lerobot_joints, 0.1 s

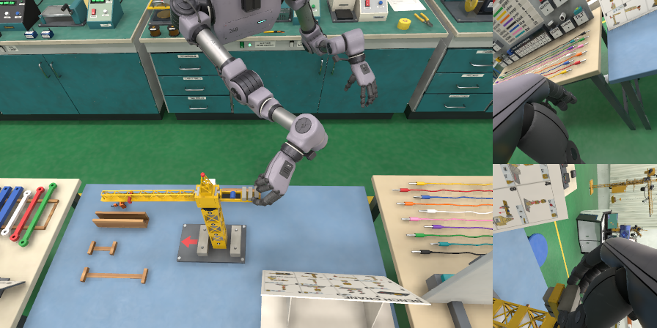R joints 59 -12 37 -63 -88 21, 673 -295 1080, -37 -63 -68, 87 -50 0, 33, tips 15 22 124, 23 70 125, 5 70 125, -12 43 56, -28 40 51. L joints -11 28 138 19 -87 20, 396 329 968, 0 0 -100, -100 0 0, 96, tips 15 12 123, 26 -105 124, 5 -106 125, -16 -106 122, -40 -102 103. Torso joints 494. Base. Camera 1079 -516 1802, -56 26 -79, 47 88 -4
{"right_j1.pos": 58.8, "right_j2.pos": -12.3, "right_j3.pos": 36.9, "right_j4.pos": -62.8, "right_j5.pos": -88.4, "right_j6.pos": 20.6, "right_grip.pos": 34, "right_thumb_x.pos": 14.9, "right_thumb_y.pos": 22.2, "right_thumb_z.pos": 124.2, "right_index_x.pos": 22.6, "right_index_y.pos": 70.5, "right_index_z.pos": 125.4, "right_middle_x.pos": 5.0, "right_middle_y.pos": 70.0, "right_middle_z.pos": 125.3, "right_ring_x.pos": -11.7, "right_ring_y.pos": 42.6, "right_ring_z.pos": 55.9, "right_little_x.pos": -27.8, "right_little_y.pos": 40.3, "right_little_z.pos": 50.6, "left_j1.pos": -10.7, "left_j2.pos": 27.9, "left_j3.pos": 137.8, "left_j4.pos": 18.7, "left_j5.pos": -86.6, "left_j6.pos": 20.2, "left_grip.pos": 100, "left_thumb_x.pos": 15.1, "left_thumb_y.pos": 12.0, "left_thumb_z.pos": 123.1, "left_index_x.pos": 25.9, "left_index_y.pos": -105.5, "left_index_z.pos": 124.4, "left_middle_x.pos": 5.0, "left_middle_y.pos": -106.2, "left_middle_z.pos": 125.3, "left_ring_x.pos": -16.1, "left_ring_y.pos": -106.3, "left_ring_z.pos": 121.7, "left_little_x.pos": -39.7, "left_little_y.pos": -102.1, "left_little_z.pos": 103.2, "t1.pos": 494.2, "forward.pos": 0.0, "left.pos": 0.0, "turn_left.pos": 0.0}

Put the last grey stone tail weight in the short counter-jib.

{"right_j1.pos": 58.5, "right_j2.pos": -12.4, "right_j3.pos": 36.6, "right_j4.pos": -62.9, "right_j5.pos": -88.1, "right_j6.pos": 21.2, "right_grip.pos": 19, "right_thumb_x.pos": 16.0, "right_thumb_y.pos": 36.5, "right_thumb_z.pos": 121.1, "right_index_x.pos": 21.7, "right_index_y.pos": 65.0, "right_index_z.pos": 124.3, "right_middle_x.pos": 5.0, "right_middle_y.pos": 61.9, "right_middle_z.pos": 123.4, "right_ring_x.pos": -11.6, "right_ring_y.pos": 42.7, "right_ring_z.pos": 55.8, "right_little_x.pos": -27.4, "right_little_y.pos": 39.6, "right_little_z.pos": 51.1, "left_j1.pos": -10.7, "left_j2.pos": 28.1, "left_j3.pos": 137.8, "left_j4.pos": 18.7, "left_j5.pos": -86.5, "left_j6.pos": 20.3, "left_grip.pos": 100, "left_thumb_x.pos": 15.0, "left_thumb_y.pos": 12.0, "left_thumb_z.pos": 123.1, "left_index_x.pos": 25.9, "left_index_y.pos": -105.4, "left_index_z.pos": 124.4, "left_middle_x.pos": 5.0, "left_middle_y.pos": -106.2, "left_middle_z.pos": 125.3, "left_ring_x.pos": -16.1, "left_ring_y.pos": -106.3, "left_ring_z.pos": 121.7, "left_little_x.pos": -39.7, "left_little_y.pos": -102.0, "left_little_z.pos": 103.2, "t1.pos": 494.2, "forward.pos": 0.0, "left.pos": 0.0, "turn_left.pos": 0.0}
